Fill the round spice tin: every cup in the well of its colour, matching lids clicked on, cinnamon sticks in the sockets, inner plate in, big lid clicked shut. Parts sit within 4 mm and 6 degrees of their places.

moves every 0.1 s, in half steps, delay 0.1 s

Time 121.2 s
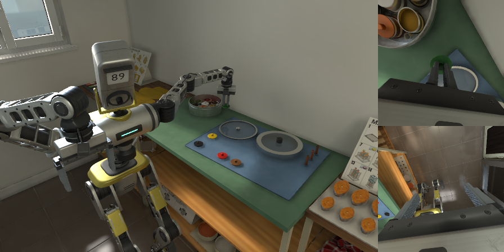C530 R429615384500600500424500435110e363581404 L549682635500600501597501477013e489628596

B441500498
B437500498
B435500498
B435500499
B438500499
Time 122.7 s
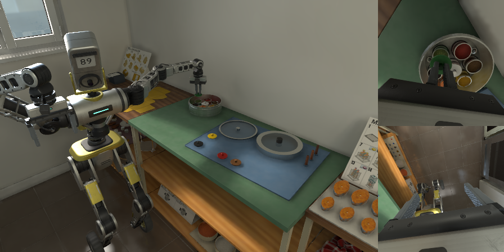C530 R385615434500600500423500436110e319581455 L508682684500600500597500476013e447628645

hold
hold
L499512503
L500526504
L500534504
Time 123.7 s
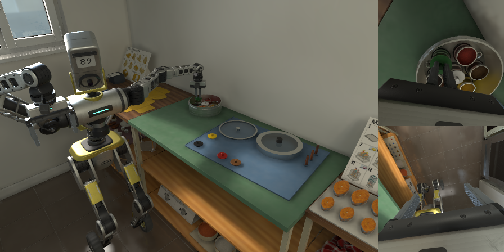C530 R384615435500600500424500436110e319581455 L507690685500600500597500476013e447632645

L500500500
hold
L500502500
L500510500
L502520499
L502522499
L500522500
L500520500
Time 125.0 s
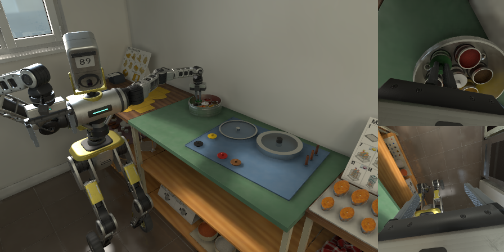C530 R384615434500600500424500436110e319581455 L507694684501600500597499476013e447634645

L501502502501500502512
L500500500
L500498500
hold
L500496500
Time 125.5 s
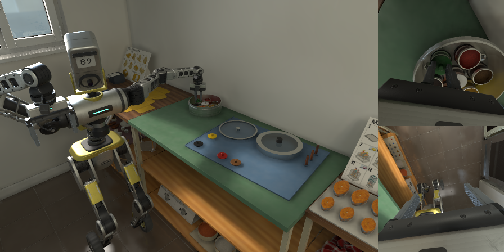C530 R384615434500600500424500436110e319581455 L507694685500600501597500476025e447634645

L499482498
L501466493
L506450467
L510446437500502500500e468476507
L514466409
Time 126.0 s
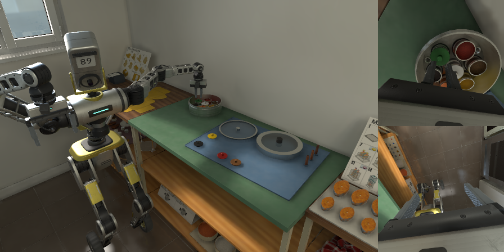C530 R384615435500600500424500436110e319581455 L508686680500600501597500476025e445630646

L517492395498502501500
L518506388498502501500
L518508388497502499510e498502501
L518508388e510502498
L520508387500502500500e517502495
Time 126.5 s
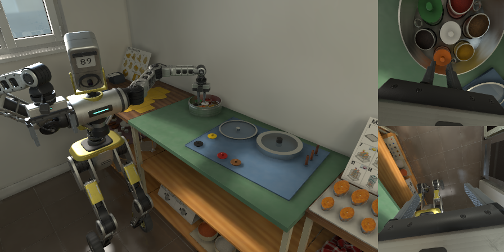C530 R384615434500600500423500436110e319581455 L513684651500600500597500474035e440627647

L519510386e531504491
L519508386498502501500
L518508388
L518508388498502501500
L518508388500504500500e550512479
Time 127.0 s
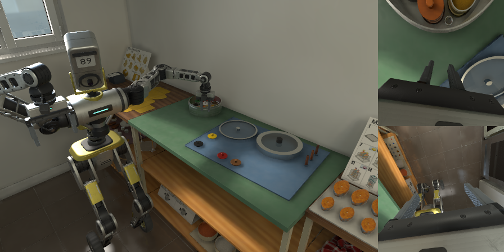C530 R384615435500600500424500436110e319581455 L518686620500600501596500473035e448627644

L518508388
L518508388
L518508388498502501500
L518510393
L515516402499502498500
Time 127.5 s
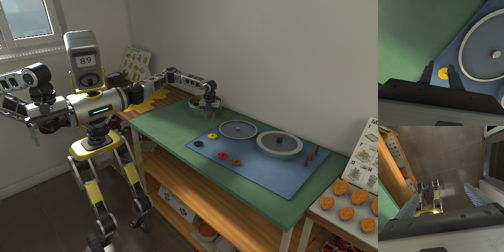C530 R384615434500600500424500436110e318581455 L523688590500600500596500470035e465630636

L512520425499502498500
L508524451
L504520479
L502512495
L500506500
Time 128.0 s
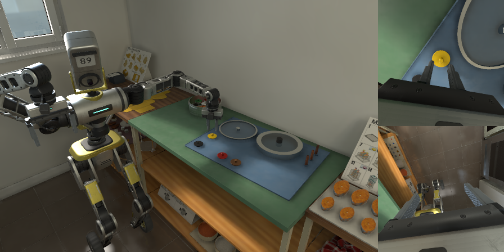C530 R384615434500600500424500436110e318581455 L525694576500600500595500470035e475632627

hold
hold
hold
L500510500
L500522500
L500532500
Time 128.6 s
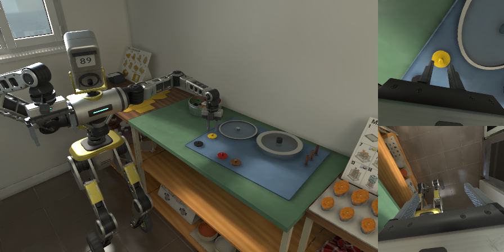C530 R384615435500600500424500436110e318581455 L525695575500600500595500470035e475632627

L500536500
L500528500
L500518500
hold
hold
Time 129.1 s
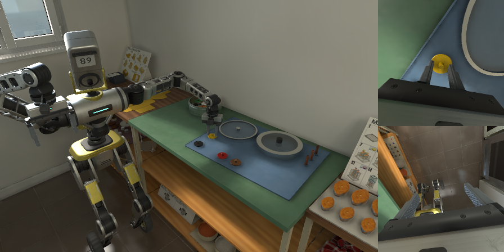C530 R384615435500600500424500436110e318581455 L525702575500600500595500470035e476633626

hold
L500500500500500500473
hold
hold
hold
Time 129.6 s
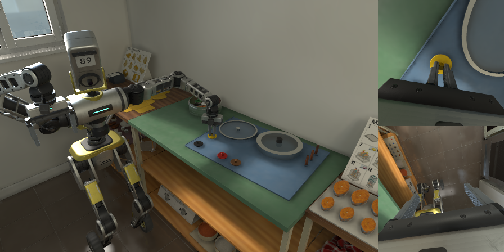C530 R384615435500600500424500436110e318581455 L525703575500600500595500470013e476633626

L501490502
L501474502
L501454517e488502514
L502434540
L504430566
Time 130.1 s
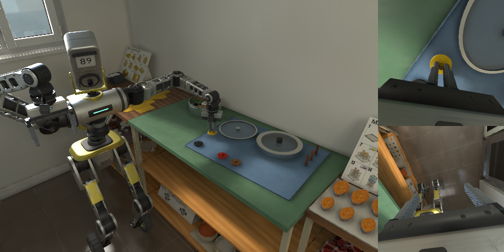C530 R384615434500600500423500436110e318581455 L525697577500600500595500470013e474633627

L505442589
L507460604
L509474609
L507484610
L508490612e467496520
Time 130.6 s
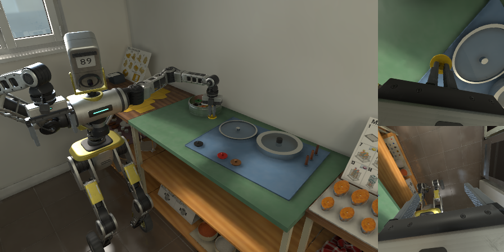C530 R384615435500600500424500436110e319581455 L527683604500600500595500469013e464630636

L508492612e475504517
L508492612
L506492612
L506494612
L507492610
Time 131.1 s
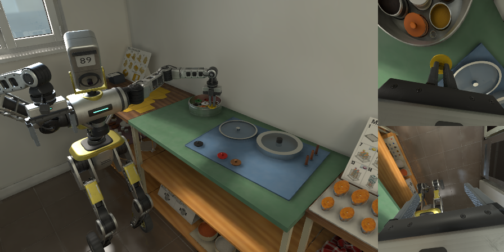C530 R384615435500600500424500436110e318581455 L529681634500600500595500469013e457629641

L507496605
L507504588
L506516560
L505520533
L503514512
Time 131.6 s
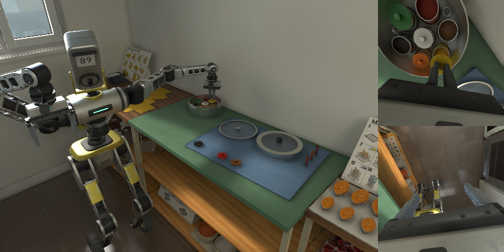C530 R384615435500600500424500436110e318581455 L530682656500600500595500470013e460629639

L501508502
hold
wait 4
L502500499
hold
hold
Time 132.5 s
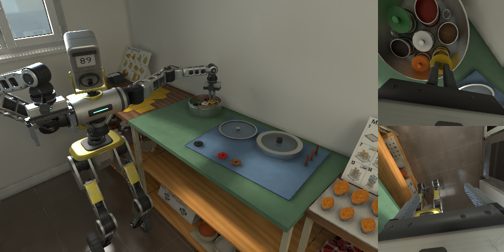C530 R384615435500600500424500436110e318581455 L530684658500600500595500470013e461629638

hold
L500514500e504510500
L500530500e504512500
L502538499e504514500
L500540500
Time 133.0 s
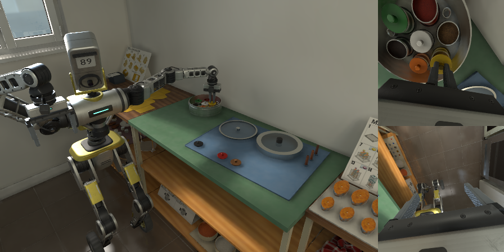C530 R384615434500600500423500436110e319582455 L531688658500600500595500470013e461631638

L500534500
L500526500
L500520500
L500520500
hold
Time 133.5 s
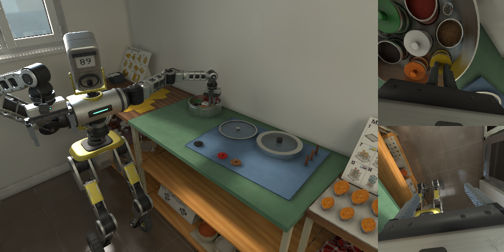C530 R384615434500600500424500436110e319581455 L530694658501600500595499470013e461633638

L500520500499502503500
hold
hold
L501510502
L501502502501500502511
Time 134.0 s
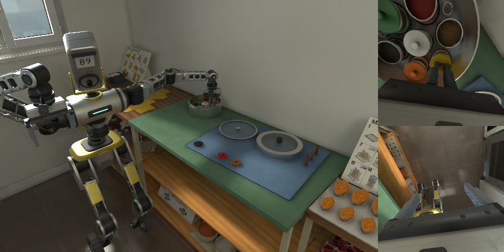C530 R384615434500600500424500436110e319581455 L531694658501600500595499469013e462633638

L500500500
L500500500
L500498500
L500496500
L499484498
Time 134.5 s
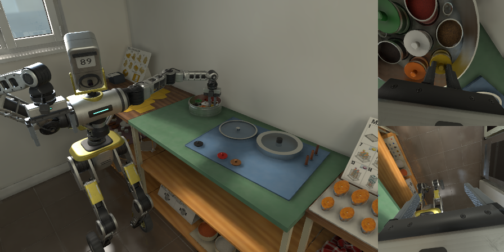C530 R384615434500600500424500436110e319581455 L531694658500600500595500469024e461633638

L499468492
L490452467500502500500
L484446437500504500500
L477460414500506500500e465490519
L473480401498506501500e474498515
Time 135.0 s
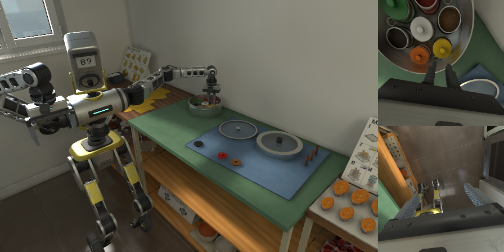C530 R384615435500600500424500436110e319581455 L528684648500600501595500467024e457629640

L474494396498506501500e482500510
L473502394498506501510e487498505
L472508392498506501500e496500502
L472510392498506501500e506500498
L474512392498506501500e515506494
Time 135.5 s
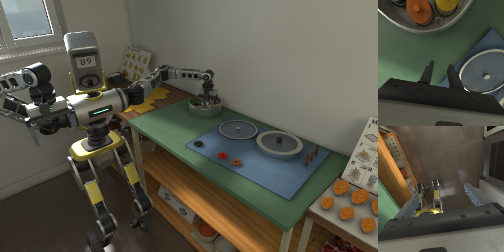C530 R384615434500600500423500436110e319581455 L522683623500600500593500463034e452628643

L472512392500506500500
L473512394501508502500
L473510394499508503500
L473510394498506501500
L473510394498506501500
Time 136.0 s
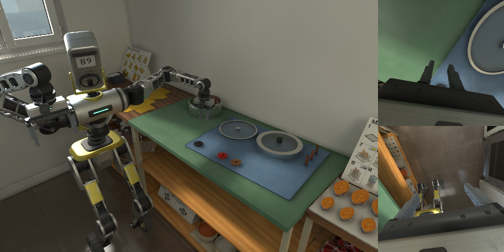C530 R384615434500600500424500436110e319581455 L513686591500600501590501456034e459629640

L473510394498506501500
L474512396498506501500
L473514401500506500500
L477518410500506500500
L483522433
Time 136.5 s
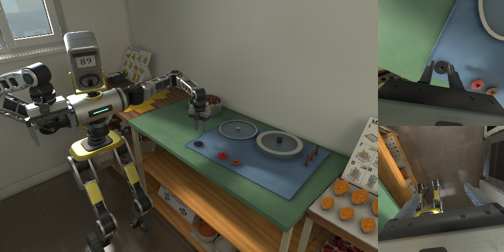C530 R384615435500600500424500436110e319581455 L507689566500600501588501452034e473632629

L490524461
L495520483
L498512494500502500500
hold
L501502502
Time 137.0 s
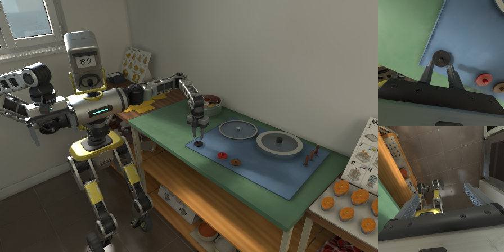C530 R384615435500600500424500436110e319581455 L504694556500600501587501450034e479634623

hold
hold
L502510499
L502522499
L500532500
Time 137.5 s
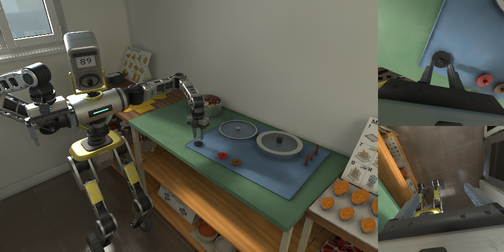C530 R384615435500600500424500436110e319581455 L504695556500600501587500450034e479634623

L500536500
L500528500
L500518500
L500508500
hold
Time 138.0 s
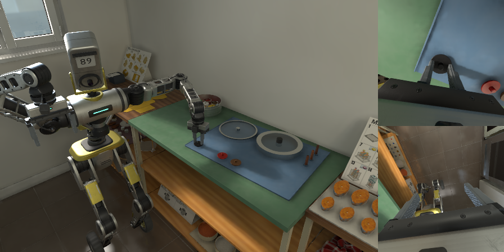C530 R384615435500600500424500436110e319581455 L504703556500600501587501450034e479635622

hold
L500500500497500499473
hold
L500500500500500500500
L500500500
L500492500
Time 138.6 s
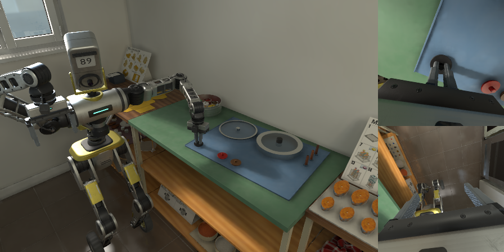C530 R384615435500600500424500436110e319581455 L504703556500600500587500450013e479635622

L499476503
L500456515
L500436535
L499432559e460490545
L498444583
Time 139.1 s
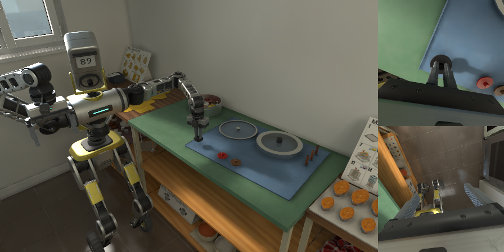C530 R384615434500600500424500436110e319581455 L504696558500600500587500450013e476633626

L497462597
L498476603
L499484605
L497490607
L497494607e429492532
